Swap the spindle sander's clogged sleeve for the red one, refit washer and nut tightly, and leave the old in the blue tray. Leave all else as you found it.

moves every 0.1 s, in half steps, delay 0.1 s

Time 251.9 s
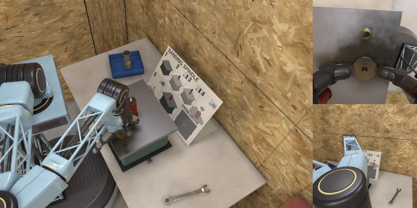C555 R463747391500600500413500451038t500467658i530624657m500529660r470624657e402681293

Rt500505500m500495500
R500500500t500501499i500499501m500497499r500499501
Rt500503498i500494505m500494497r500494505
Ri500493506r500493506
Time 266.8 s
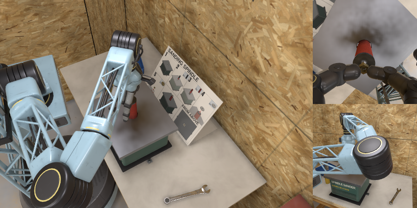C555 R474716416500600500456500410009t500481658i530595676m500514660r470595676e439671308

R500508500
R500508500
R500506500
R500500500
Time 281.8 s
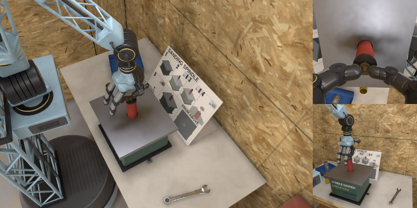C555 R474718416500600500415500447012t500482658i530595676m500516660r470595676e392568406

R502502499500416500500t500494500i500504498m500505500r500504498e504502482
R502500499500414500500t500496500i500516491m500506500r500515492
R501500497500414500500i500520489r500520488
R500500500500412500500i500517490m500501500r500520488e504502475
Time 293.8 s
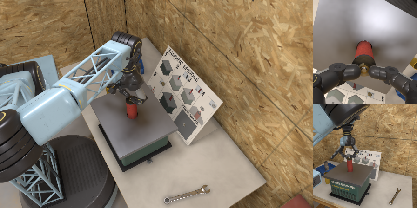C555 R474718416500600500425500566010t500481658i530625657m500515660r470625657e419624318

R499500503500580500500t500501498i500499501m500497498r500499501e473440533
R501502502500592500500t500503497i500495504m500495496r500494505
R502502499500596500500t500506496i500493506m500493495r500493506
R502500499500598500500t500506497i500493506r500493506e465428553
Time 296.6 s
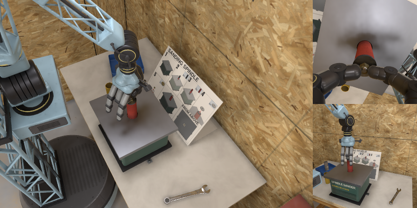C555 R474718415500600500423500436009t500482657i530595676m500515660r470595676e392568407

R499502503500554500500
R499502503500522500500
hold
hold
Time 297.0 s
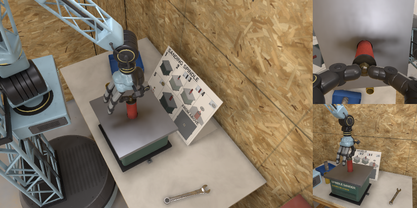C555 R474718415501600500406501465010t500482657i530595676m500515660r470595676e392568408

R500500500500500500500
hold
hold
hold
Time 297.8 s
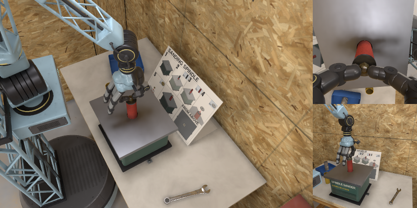C555 R474718416500600499407500462010t500481657i530595676m500515660r470595676e392568408

R501500502500458500500t500498500m500501500
R500500500500432500500m500502500
R502500499500418500500t500496500m500504500
R502500499500416500500t500496500i500511494m500506500r500511494
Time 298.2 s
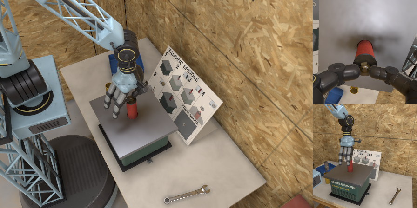C555 R474718416500600499433500426014t500479658i530595676m500517660r470595676e392568407

R502500499501416502500i500519489m500506500r500517491e503502485
R501500497501416502500i500522487m500503500r500520488
R501500497502416499500i500519488r500516489e502500483
R500500500502414499500i500512491m500499500r500513490
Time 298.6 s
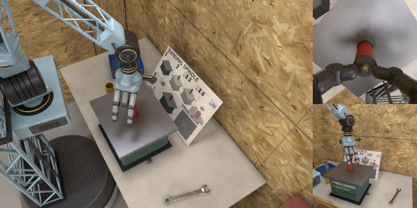C555 R474718415500600500490500400022t500477657i530617664m500522660r470615665e393568404

R500500500500414500500i500507494r500509492
R503500501500412500500i500504496r500506495e504504477
R501500502500408500500
R500500500500408500500e503506464
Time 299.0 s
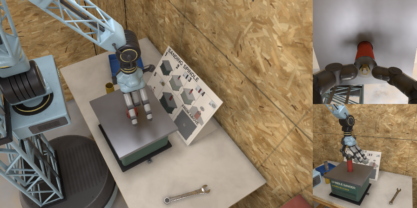C555 R475718415500600500555500416022t500476657i530623658m500521660r470624657e393569400

R498500501500408500500i500501499
R500500500500410500500e507510439
R500500500500410500500
R502500499501408502500
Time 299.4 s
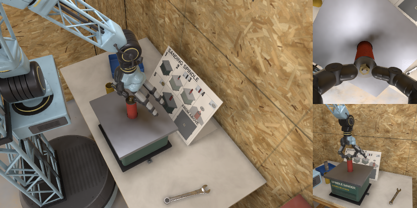C555 R475718416500600500596499470022t500476657i530624657m500521660r470624657e394571387

R499500503501408502500e517528411
R499500503500410500500
R500500500500410500500
R500500500500408500500e524544402
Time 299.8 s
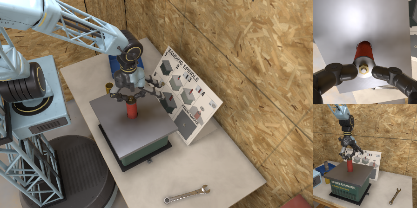C555 R475718416500600500592500539022t500476657i530624657m500521660r470624657e398578368

R500500500500408500500
R497500499500410500500
R498500501500410500500
R498500501501408502500
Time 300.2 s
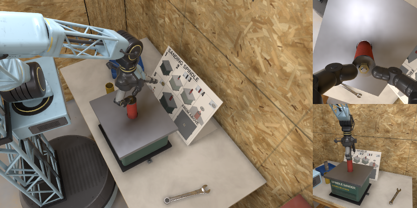C555 R474718416501600500546500589022t500476657i530624657m500521660r470624657e403589348

R500500500501422502500e531558433
R501502502500460500500
R499500503
R498500501498500501500
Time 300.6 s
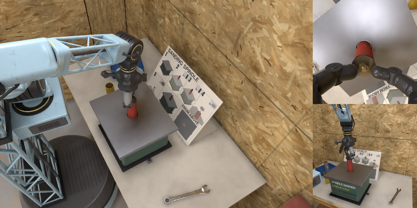C555 R474718416500600500511500599022t500476657i530624657m500521660r470624657e406596339

hold
hold
R497500499500502500500t500503500m500497500
R497500499500504500500t500505500m500495500
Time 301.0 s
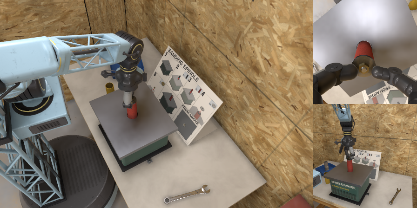C555 R474719416500600500512500599021t500476657i530624657m500521660r470624657e406596339

R499500498500504500500
R500500500500506500500t500504500m500495500
R500500500500514500500t500503500m500495500
R500500500500524500500t500503500m500495500e493486516
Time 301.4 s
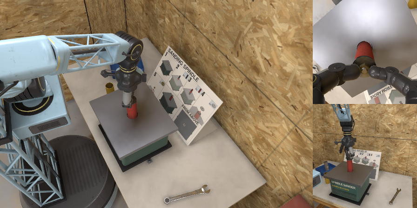C555 R474719416500600500518500598011t500481658i530624657m500516660r470624657e406595341

R500500500499538498500t500503500m500501500
R502502499500550500500t500501499i500500501m500496498
R502502499500556500500t500502498i500497503m500494497r500497503
R502500499500556500500i500496504r500495504e482466546
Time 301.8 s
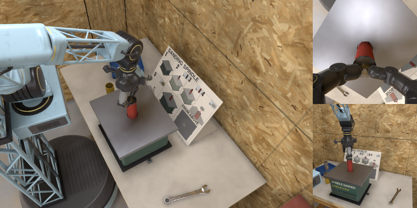C555 R474719416500600500550500587010t500482658i530624657m500515660r470624657e403588349

R500500500500556500500i500494505r500494505
R499502498500556500500i500495504
R500500500500556500500t500503498i500496503m500494497r500496503
R499500498500556500500t500504498i500495503m500493497r500496503e485472552
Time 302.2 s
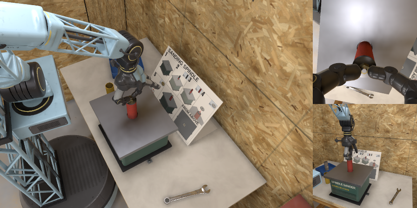C555 R475719416500600500581500558010t500481658i530618662m500515660r470618662e399581361

R499502498500556500500i500495503m500492497r500496503
R499502498499556498500t500505497i500496503m500491496r500496503
R499500498499556498500i500497502r500496503
R499500498500554500500t500506497i500497502m500490495e489482551
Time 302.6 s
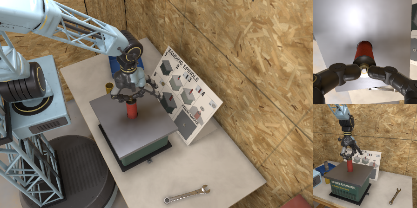C555 R475718416500600500598500519010t500482657i530613666m500515660r470614666e396575374

R499502498500554500500i500497502m500489495r500497502
R499502498500556500500t500507497i500497502r500497502
R499502498500556500500t500507496m500488494r500497502
R499502498500554500500i500497502m500487494r500497502e494488547
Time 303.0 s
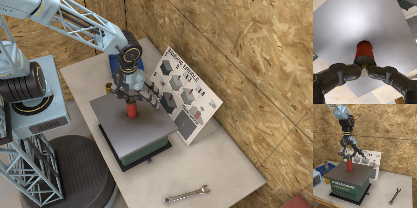C555 R475719415500600500596500472009t500482658i530610668m500515660r470610668e395571385

R499502498500556500500
R499502498500556500500t500509496i500497502m500486493r500497502
R499502498500556500500
R499502498498554501500t500510495i500497502m500485492r500496502e497496531
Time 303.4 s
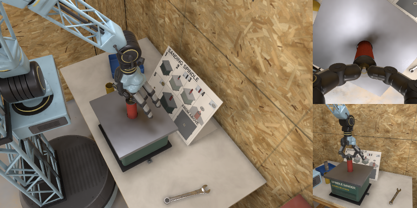C555 R475718415500600501579500439009t500482658i530607670m500514660r470607670e393569395

R499502498498554501500t500510494i500497502m500484491
R499502498500556500500i500496502m500483491r500497502
R497502499500564500500e498496522
R497502499500568500500t500512493i500497502m500482489r500497502
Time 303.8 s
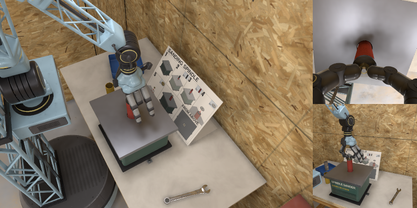C555 R474718415500600500545500411009t500481658i530603672m500514660r470604672e393569401

R497502499498564501500
R498502501498556501500i500497502m500481489
R497502499500548500500t500513492i500497502m500480488r500498501
R497502499500542500500
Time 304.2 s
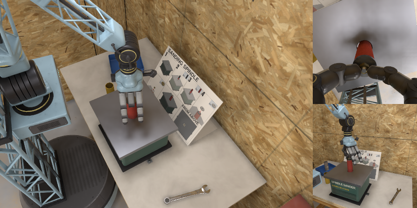C555 R474718415500600500503500400009t500481658i530601674m500514660r470602673e392568404

R498502501498536501500t500514492i500497501m500479487r500497501
R498502501498534501500
R498502501500534500500t500514491i500498501m500478486r500496502
R498502501500534500500i500497501r500496502
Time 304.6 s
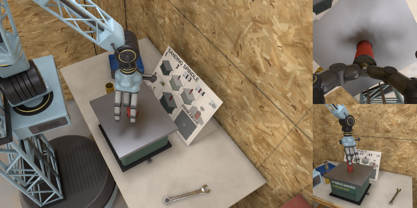C555 R474718415500600500476500403009t500482658i530598675m500514660r470598675e392568406

R497502499500534500500
R498502501500532500500
R498502501500524500500
R498502501500516500500
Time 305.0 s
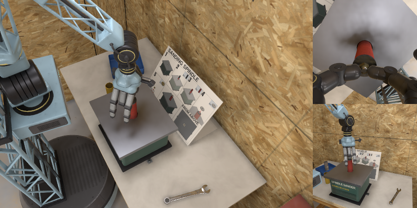C555 R474718415500600500454500411009t500482658i530595676m500514660r470595676e392568407

R500500500500500500500
hold
hold
hold
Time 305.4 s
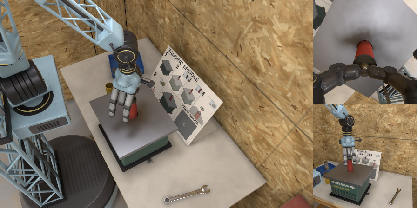C555 R474718415500600500456500410009t500482658i530595676m500514660r470595676e392568407

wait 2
R500500500500506500500
R500500500500514500500
R500500500500518500500
R500500500500516500500
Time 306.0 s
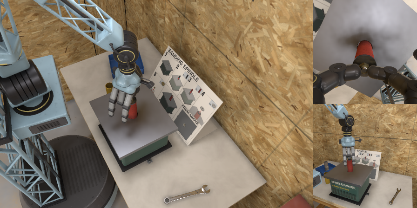C555 R474718415501600500449501414009t500482658i530595676m500514660r470595676e392568407

R500500500500512500500
R500500500500510500500
R500500500500508500500
R500500500500498500500
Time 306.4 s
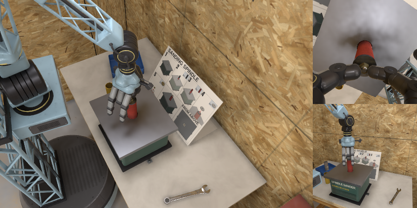C555 R474718415501600500444501417010t500481658i530595676m500515660r470595676e392568408

hold
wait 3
R500500500500500500500
hold
hold
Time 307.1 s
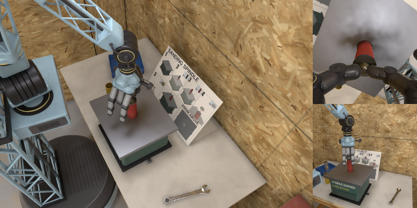C555 R474718415501600500446501416010t500482658i530595676m500515660r470595676e392568408

Re499500510
hold
hold
hold
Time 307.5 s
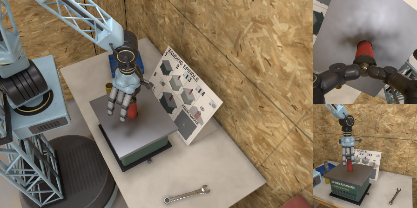C555 R474718415501600500446501416010t500481658i530595676m500514660r470595676e392568409

Re500498509
hold
hold
hold
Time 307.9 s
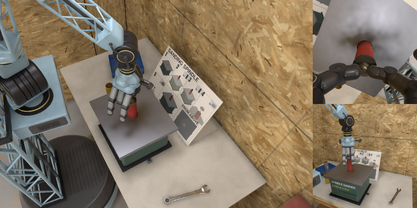C555 R474718415501600500446501416010t500481658i530595676m500514660r470595676e392568410

Re499500507
hold
hold
hold
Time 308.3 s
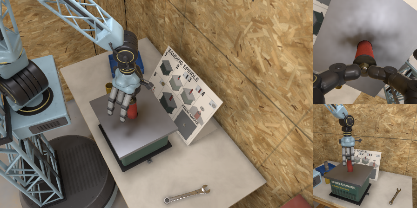C555 R474718415501600500446501416010t500481658i530595676m500514660r470595676e392568411

hold
Re500500509
hold
hold
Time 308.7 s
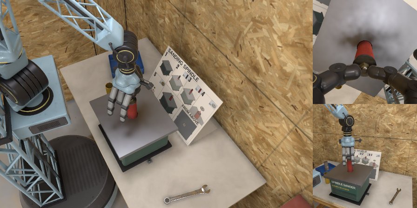C555 R474718415501600500446501416010t500481658i530595676m500514660r470595676e392568412

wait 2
R500500500500500500500t500512492m500482489
Rt500505497m500493496
R500498500t500499500m500500501
R500494500m500501500
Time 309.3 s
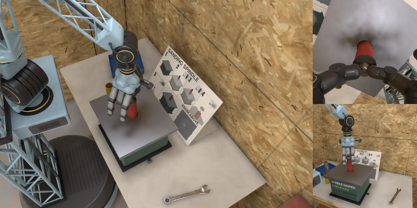C555 R474718415500600500446501416010t500481658i530595676m500514660r470595676e391568412

R500476500500502500500t500499500
R500456500t500498500m500502499
R496442500t500496500i500513493m500505500r500513493
R493438499t500493500i500520489m500508500r500519489e445496516
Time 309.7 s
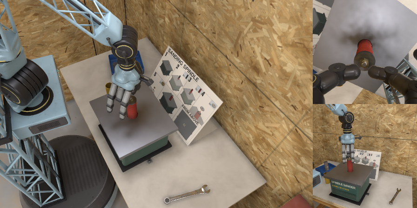C555 R474710415501600500445501416013t500480658i530597675m500516660r470597675e384567416

R486438496t500491500m500510500r500523485
R479432491t500489500i500515490m500511500r500516489
R468436488t500488500i500512491m500512500r500512491
R467448486t500490501i500510492m500510501
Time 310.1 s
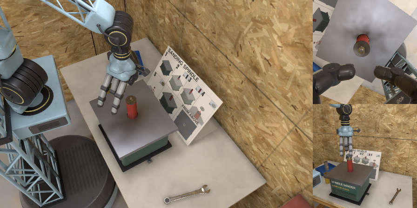C555 R468695413501600500445501416040t500467658i530620661m500530660r470622659e370567420

R470456487r500503497
R471464489r500501499
R483480494r500501499
hold
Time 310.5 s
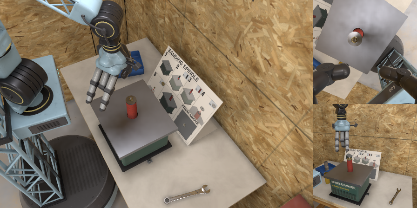C555 R463689412501600500445501416049t500463659i530624657m500535661r470624657e360568423

hold
hold
hold
hold
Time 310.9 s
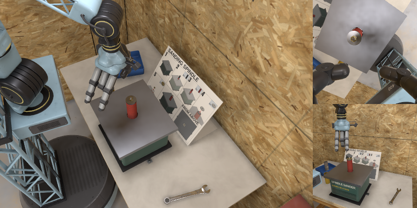C555 R464689411500600500445501416049t500462659i530624657m500535661r470625657e361568423

hold
hold
hold
hold
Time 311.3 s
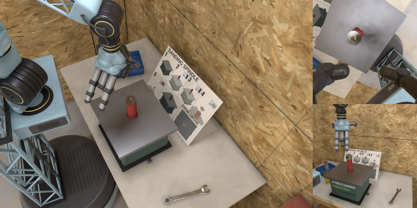C555 R464689411500600500445500416049t500462659i530624657m500535661r470625657e361568423

hold
hold
hold
hold
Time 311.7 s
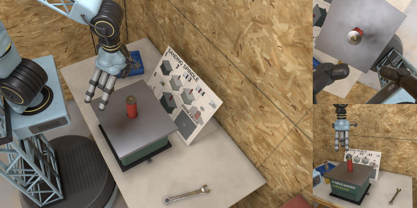C555 R464689411500600500445500416049t500462659i530624657m500535661r470625657e361568423

done
